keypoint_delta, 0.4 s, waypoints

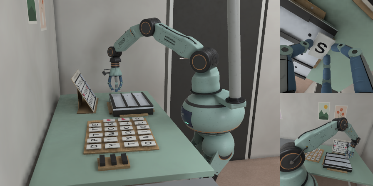R -162 457 1805, 2 99 -12, -18 12 98, 38, tips 0 -41 147, 17 11 147, -17 11 146. Base. Camera 541, 0 26 97, 100 0 0

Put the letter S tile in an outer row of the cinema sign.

R499509501498502514503498486t500508498i499495499m500495500 B500500500
